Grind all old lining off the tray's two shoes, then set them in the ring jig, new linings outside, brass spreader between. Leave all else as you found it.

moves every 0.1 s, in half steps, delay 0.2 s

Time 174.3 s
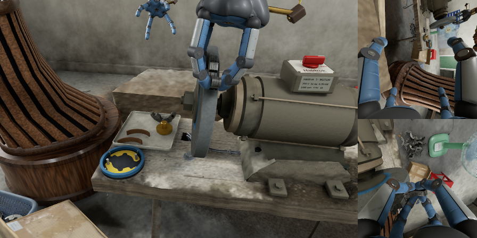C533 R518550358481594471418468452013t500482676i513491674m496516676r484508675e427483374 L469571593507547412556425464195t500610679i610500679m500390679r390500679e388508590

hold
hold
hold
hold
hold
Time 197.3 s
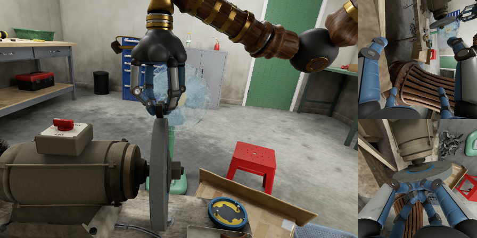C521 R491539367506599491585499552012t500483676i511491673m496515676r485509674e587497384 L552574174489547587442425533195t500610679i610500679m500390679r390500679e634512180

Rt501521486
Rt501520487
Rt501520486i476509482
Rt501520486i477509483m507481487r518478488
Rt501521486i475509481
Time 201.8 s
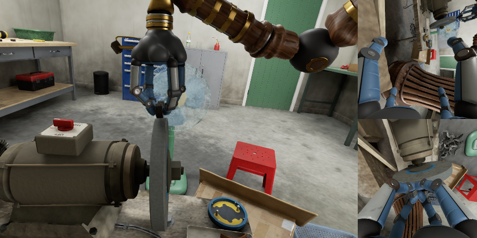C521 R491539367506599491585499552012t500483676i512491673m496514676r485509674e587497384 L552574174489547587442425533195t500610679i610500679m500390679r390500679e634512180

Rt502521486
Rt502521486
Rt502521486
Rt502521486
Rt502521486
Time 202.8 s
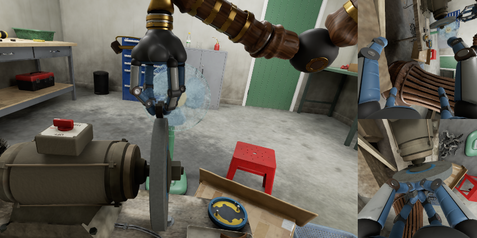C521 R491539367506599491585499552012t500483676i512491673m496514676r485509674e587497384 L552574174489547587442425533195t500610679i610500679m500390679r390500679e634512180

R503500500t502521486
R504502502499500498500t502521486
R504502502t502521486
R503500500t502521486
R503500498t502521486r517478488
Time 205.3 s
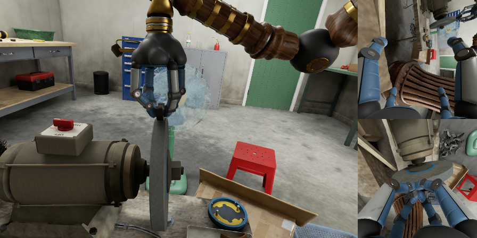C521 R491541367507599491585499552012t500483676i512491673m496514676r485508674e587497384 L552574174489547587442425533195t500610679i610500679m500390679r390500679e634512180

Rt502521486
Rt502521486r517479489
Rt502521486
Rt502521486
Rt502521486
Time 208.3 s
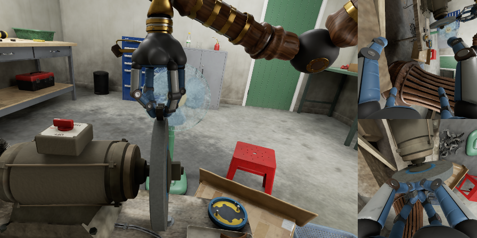C521 R491541367507599491585499552012t500483676i512491673m497514676r485509674e587497384 L552574174489547587442425533195t500610679i610500679m500390679r390500679e634512180

R502498499t502521486
Rt502521486
Rt502521486
Rt502521486
Rt502521486
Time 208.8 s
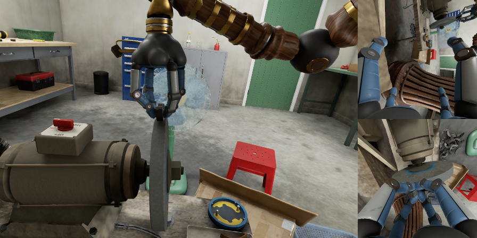C521 R491541367507599491585499552012t500483676i512491673m497514676r485509674e587497383 L552574174489547587442425533195t500610679i610500679m500390679r390500679e634512180

Rt502521486
Rt502521486
Rt502521486
Rt502521486
Rt502521486m507485490
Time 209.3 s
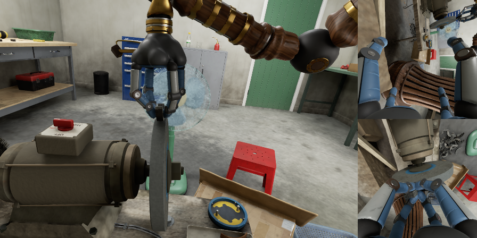C521 R491541367507599491585499552012t500483676i512491673m497514676r485509674e587497383 L552574174489547587442425533195t500610679i610500679m500390679r390500679e634512180

Rt502521485
Rt502521485
Rt502521486
Rt502522486r516479489
Rt502522486m507485491
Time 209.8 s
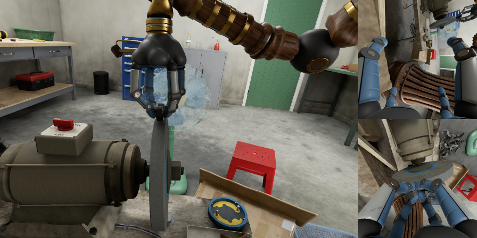C521 R491541367507599491585499552012t500482676i512490673m497514676r485508674e587497383 L552574174489547587442425533195t500610679i610500679m500390679r390500679e634512180

Rt502522486
Rt502522485i476506482
Rt502522485
Rt502522485
R503498500t502522485
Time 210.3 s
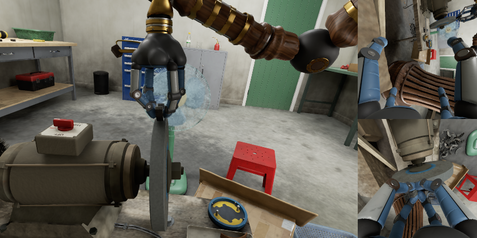C521 R491541367507599491585499552012t500482676i512490673m497514676r485508674e587497383 L552574174489547587442425533195t500610679i610500679m500390679r390500679e634512180

Rt502522485
Rt502522485
Rt502522485
Rt502522485
Rt502522486
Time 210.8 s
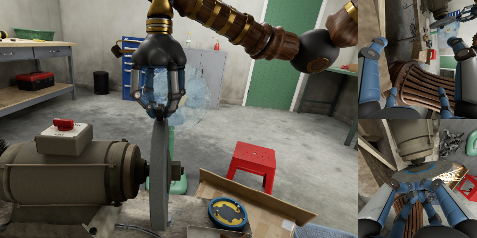C521 R491541368507599491585499552012t500482676i512490673m497514676r485508674e587497384 L552574174489547587442425533195t500610679i610500679m500390679r390500679e634512180

Rt502522485
Rt502522485
Rt502522485
Rt502522485
Rt502522485
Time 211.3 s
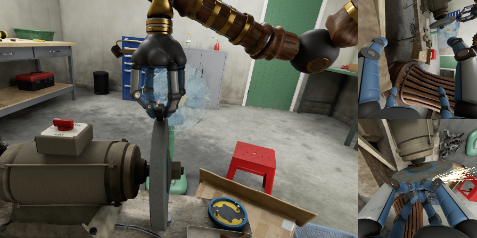C521 R491541367507599491585499552012t500482676i512490673m497514676r485508674e587497384 L552574174489547587442425533195t500610679i610500679m500390679r390500679e634512180

Rt502522485
Rt502522485
Rt502522485
Rt503522485
Rt503522485m506486491
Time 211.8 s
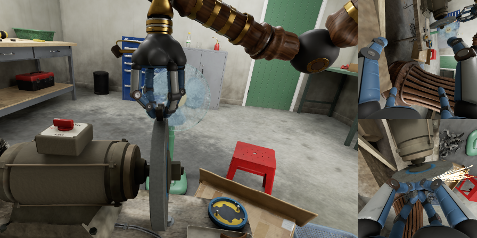C521 R491541367507599491585499552012t500482676i512490673m497514676r485508674e587497384 L552574174489547587442425533195t500610679i610500679m500390679r390500679e634512180

Rt503522485
Rt503522485i477505482
Rt503522485
Rt503522485i476505482
Rt503522485
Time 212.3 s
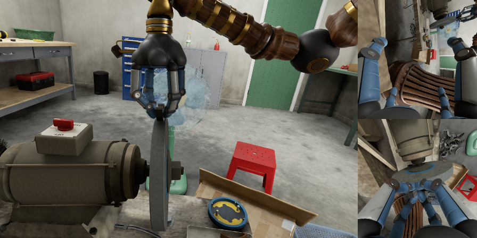C521 R491541367507599491585499552012t500482676i512490673m497514676r485508674e587497383 L552574174489547587442425533195t500610679i610500679m500390679r390500679e634512180

Rt503522485
Rt503522485
Rt503522485
Rt503522485
Rt503522485
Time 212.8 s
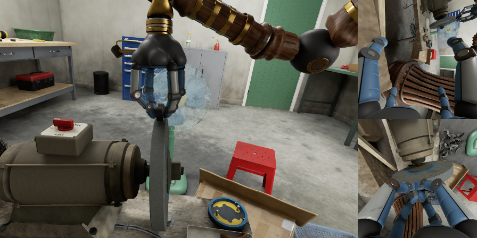C521 R491541367507599491585499552012t500482676i512490673m497514676r485508674e587497383 L552574174489547587442425533195t500610679i610500679m500390679r390500679e634512180

Rt503522485
Rt503522485
Rt503522485
Rt503522485
Rt503522485m506486492
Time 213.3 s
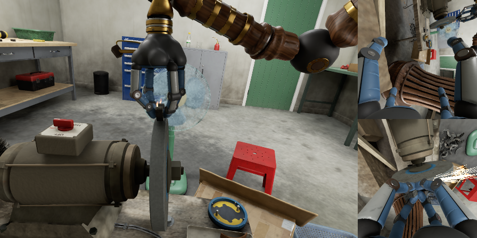C521 R491541367507599491585499552012t500482676i512490673m497514676r485508674e587497384 L552574174489547587442425533195t500610679i610500679m500390679r390500679e634512180

Rt503522485
Rt503522485
R503498498t500512493i481505487m499480485r517502489
hold
Rt500493506i507504507m498506506r491502508
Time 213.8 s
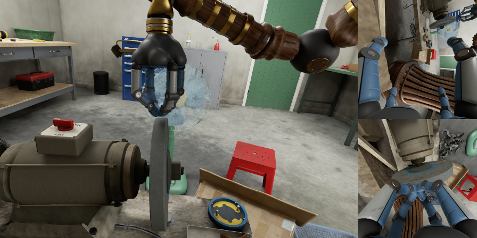C521 R491541367507599491585499552001t500488673i510496672m502509673r491498671e587497383 L553574174489547587442425533195t500610679i610500679m500390679r390500679e634512180

Rt500495506m498505506r492501508
Ri505503506
Rt500502501i499501502m499498501r500500502
Rt500506500i496500500m500495500r504500500
Ri494500500m500495500r505500500
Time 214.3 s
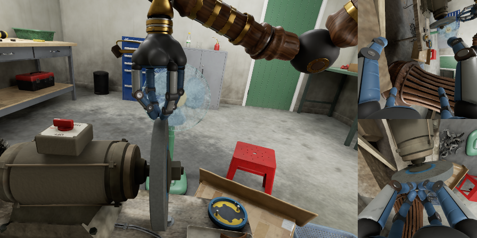C521 R491541367507599491585499552008t500485679i516500679m500513679r484500679e587497383 L552574174489547587442425533195t500610679i610500679m500390679r390500679e634512180

Rt500505500i495500500m500495500r505500500
Rt500506500i494500500m500495500r506500500
Rt500506499i493500499m500495499r507500499
Rt500505498i493500497m500493497r507500497
Rt500507496i490500495m500490495r510500495
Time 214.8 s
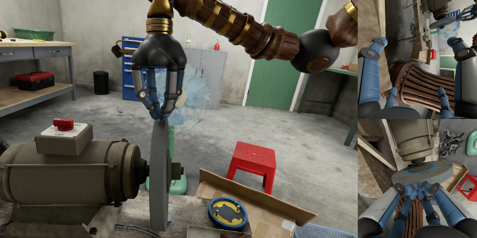C521 R491541367507599491585499552001t500489681i513500681m500510681r487500681e587497383 L552574174489547587442425533195t500610679i610500679m500390679r390500679e634512180

Ri490500495
Ri490500495
Rm500491495
hold
Ri491500495r509499495
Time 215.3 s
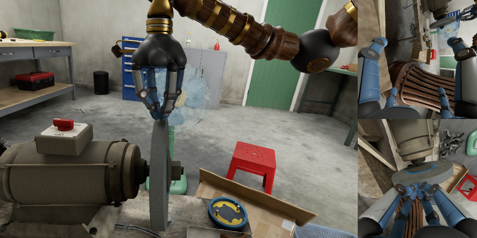C521 R491541367507599491585499552000t500490680i512500681m500510681r488500681e587497383 L552574174489547587442425533195t500610679i610500679m500390679r390500679e634512180

Rt500506497m500492495
Ri491499495r508499495
Rm499492495
hold
Rt500505497r508499496
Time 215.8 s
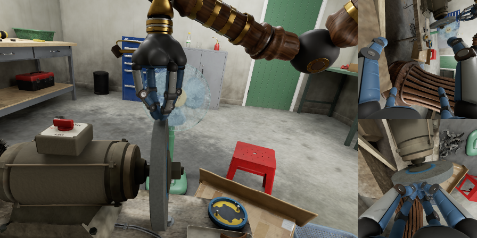C521 R491541367507599491585499552000t500490680i512500681m500510680r488500680e587497383 L552574174489547587442425533195t500610679i610500679m500390679r390500679e634512180

Ri492499496
Rm500493496
Ri492500496r508499496
hold
Rt500505497i493500496
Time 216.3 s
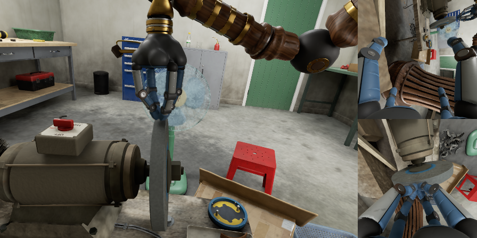C521 R491541367507599491585499552001t500490680i512500681m500510680r488500680e587497383 L552574174489547587442425533195t500610679i610500679m500390679r390500679e634512180

hold
Rr507499496
Rm499493496
Rr507498496
Ri493501496
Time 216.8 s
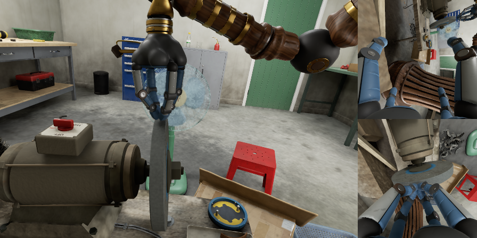C521 R491541367507599491585499552001t500490680i512500681m500510680r488500680e587497383 L552574174489547587442425533195t500610679i610500679m500390679r390500679e634512180

Rt500504497
Rm499494496
hold
Ri494500496
Rr506499496
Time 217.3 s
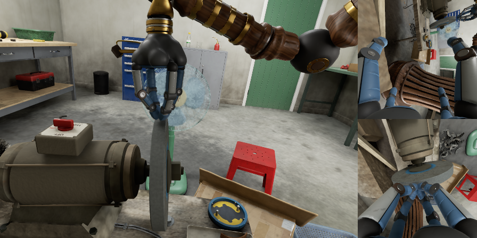C521 R491541367507599491585499552001t500489679i512500680m499510680r488499680e587497383 L552574174489547587442425533195t500610679i610500679m500390679r390500679e634512180

hold
Ri494501497
hold
hold
hold
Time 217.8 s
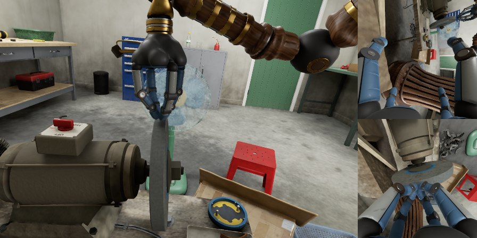C521 R491541367507599491585499552001t500489679i512500680m499510679r487499679e587497383 L552574174489547587442425533195t500610679i610500679m500390679r390500679e634512180

hold
Rr506500497
hold
Rm500495497
Rt500503498i494501497
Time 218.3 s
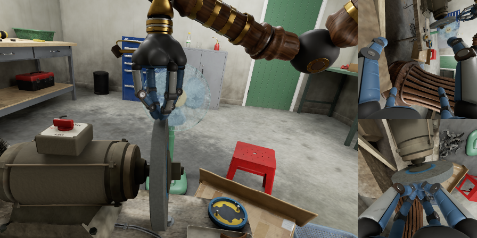C521 R491541367507599491585499552001t500489679i512500680m499510679r487499680e587497383 L552574174489547587442425533195t500610679i610500679m500390679r390500679e634512180

hold
hold
hold
Rt500504498
hold
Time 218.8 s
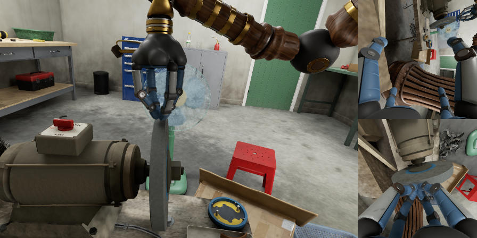C521 R491541367507599491585499552001t500489679i512500680m499510679r487499680e587497383 L552574174489547587442425533195t500610679i610500679m500390679r390500679e634512180

Rr505499497
hold
Ri495500497
Rt500503498
hold
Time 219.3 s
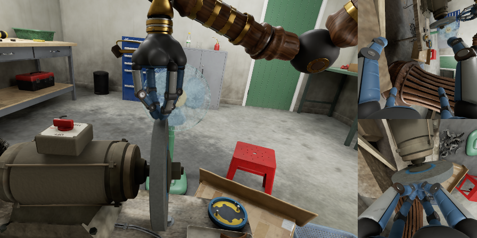C521 R491541367507599491585499552001t500489679i512500680m499510679r487499679e587497383 L552574174489547587442425533195t500610679i610500679m500390679r390500679e634512180

hold
hold
hold
Rt500497500i502501500m500502500r498500500
Rt500501500i499501500m500500499r501500500
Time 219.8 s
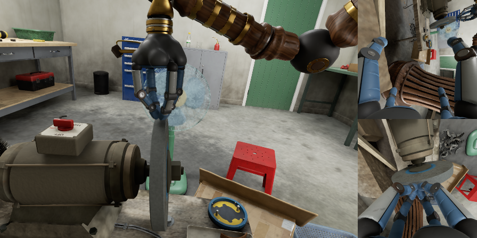C521 R491541367507599491585499552001t500489679i512500680m499510679r487499679e587497383 L552574174489547587442425533195t500610679i610500679m500390679r390500679e634512180

Rt500501500
Rt500501499
Rt500502499i497500499r503500499
Rm501498500
Rt500501500i497501499m501503500r503499499
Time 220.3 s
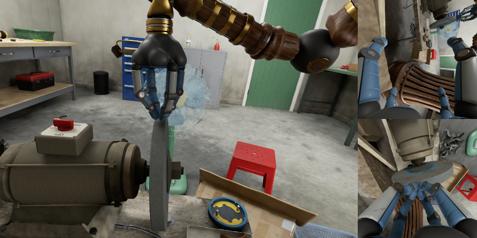C521 R491541367507599491585499552004t500488679i513500680m499511679r487499680e587497383 L552574174489547587442425533195t500610679i610500679m500390679r390500679e634512180

Rt500502500
Rt500502499r504499499
Rm501502500
Rt500500498i497500497m501499498r502499497
Rt500501497i496500496m501496497r503499496
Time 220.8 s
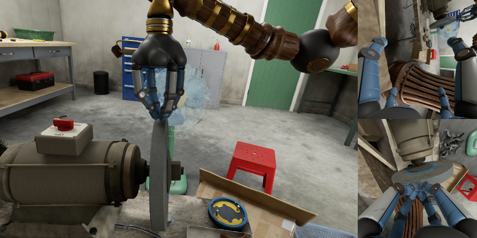C521 R491541367507599491585499552006t500489679i512501680m500514679r488499680e587497383 L552574174489547587442425533195t500610679i610500679m500390679r390500679e634512180

Rt500501498
hold
Ri496500498
Rm501498499
hold
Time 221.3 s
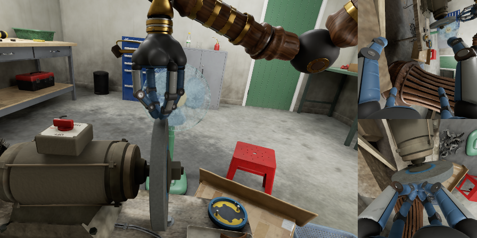C521 R491541367507599491585499552005t500488677i512501678m500513677r488499678e587497383 L552574174489547587442425533195t500610679i610500679m500390679r390500679e634512180

hold
hold
Rm502497499
hold
hold
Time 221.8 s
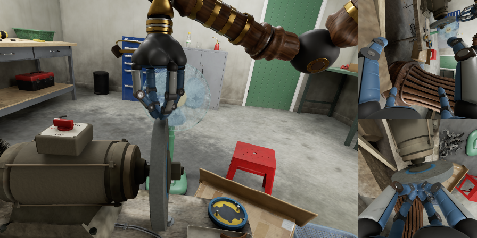C521 R491541367507599491585499552005t500488678i512500678m500513677r488499678e587497383 L552574174489547587442425533195t500610679i610500679m500390679r390500679e634512180

hold
hold
hold
hold
hold
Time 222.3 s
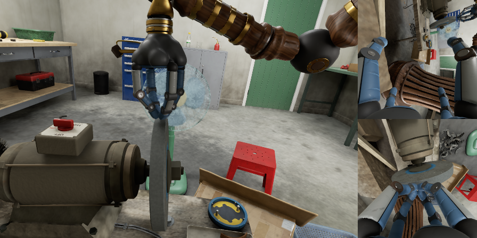C521 R491541367507599491585499552004t500488678i512500678m500512678r488499678e587497383 L552574174489547587442425533195t500610679i610500679m500390679r390500679e634512180

hold
hold
hold
hold
hold
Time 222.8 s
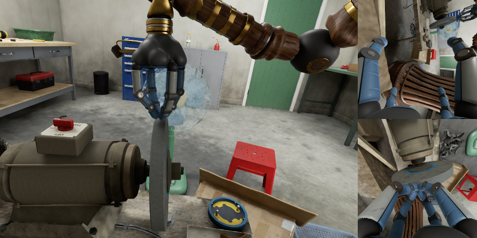C521 R491541367507599491585499552004t500488678i512500678m500512678r488499678e587497383 L552574174489547587442425533195t500610679i610500679m500390679r390500679e634512180

Rr504499498
hold
hold
Ri495501498
hold
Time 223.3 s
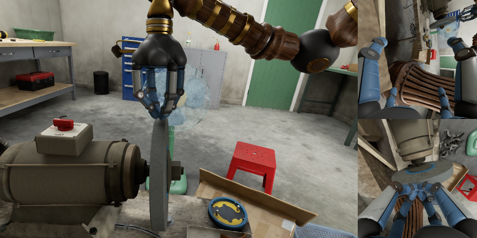C521 R491541367507599491585499552004t500488678i512500678m501512678r488499678e587497383 L552574174489547587442425533195t500610679i610500679m500390679r390500679e634512180

hold
hold
hold
hold
hold
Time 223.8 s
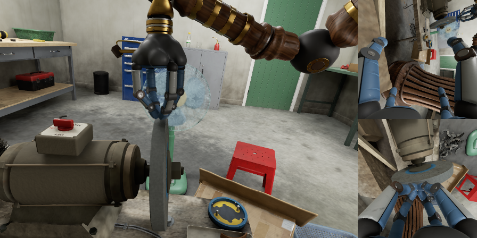C521 R491541367507599491585499552005t500488678i511500679m500512678r488499678e587497383 L552574174489547587442425533195t500610679i610500679m500390679r390500679e634512180

hold
hold
hold
hold
hold
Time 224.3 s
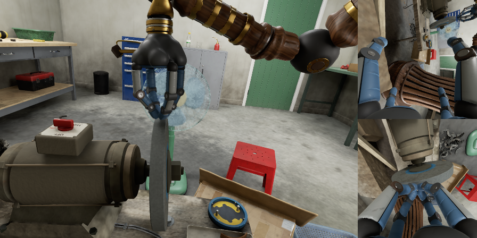C521 R491541367507599491585499552005t500488678i511500679m500512678r488499678e587497383 L552574174489547587442425533195t500610679i610500679m500390679r390500679e634512180

hold
hold
hold
hold
hold
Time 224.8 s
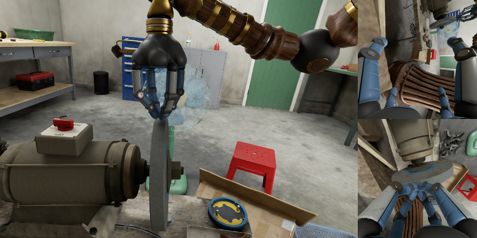C521 R491541367507599491585499552005t500488678i511500679m500512678r488499678e587497383 L552574174489547587442425533195t500610679i610500679m500390679r390500679e634512180

hold
hold
hold
hold
hold
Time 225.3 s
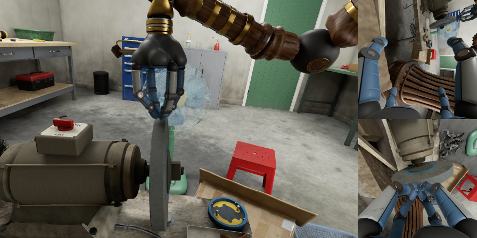C521 R491541367507599491585499552005t500488678i511500679m500512678r488499678e587497383 L552574174489547587442425533195t500610679i610500679m500390679r390500679e634512180

hold
hold
hold
hold
hold
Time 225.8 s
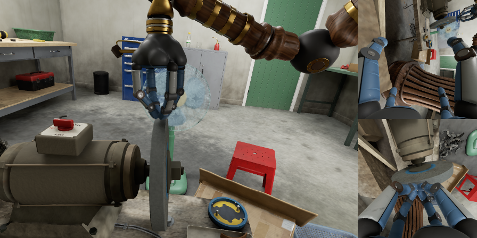C521 R491541367507599491585499552005t500488678i511500679m500512678r488499678e587497383 L552574174489547587442425533195t500610679i610500679m500390679r390500679e634512180

hold
R502494499 L503494500
R502484499e497486500 L503484500e496484498
R503470500e497470500 L502472499e495468496
R503458500e497460500 L502460499e495458496
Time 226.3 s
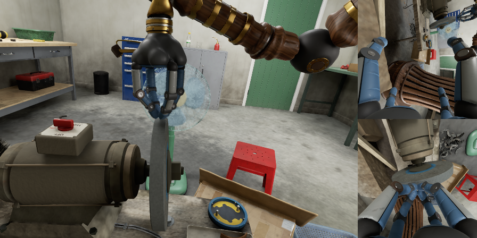C521 R491540367507599491585499552005t500488678i511500679m500512678r488499678e587496384 L553572174489547587442425533195t500610679i610500679m500390679r390500679e634511181

R504448499e494456502 L503450500e499458498
R502446499e494454502 L503446500e500458500
R503452500e496456501 L502452499e496456498
R503458500e497458500 L502460499e495456496
R502458499e497458500 L502460499e495456496
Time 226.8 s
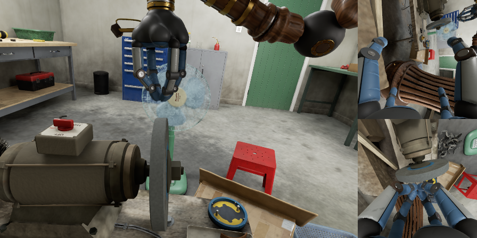C521 R491527367507599491585499552005t500488678i511500679m500512678r488499678e587484384 L553560173488547587442425533195t500610679i610500679m500390679r390500679e634500181

R502458499e496458501 L503458500e496456498
R503458498e497458500 L503458500e496456498
R504456499e497458500 L503458500e498456497
R503456500e497458500 L503458500e498456497
R503458500e497458500 L502458499e496456498
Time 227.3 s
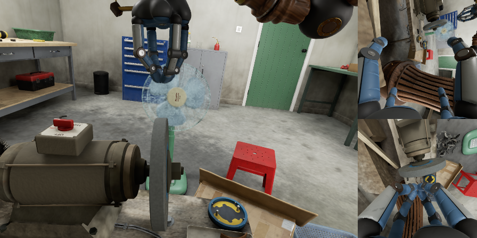C521 R491515367507599491585499552005t500488678i511500679m500512678r488499678e587473384 L552547174489547587442425533195t500610679i610500679m500390679r390500679e634489181

R502460499e496458498 L502460499e495456496
R502462499e496460498 L503464500e495456496
R502472499e498464497 L503474500e494458495
R504486499e499480498 L502486499e494474495
hold
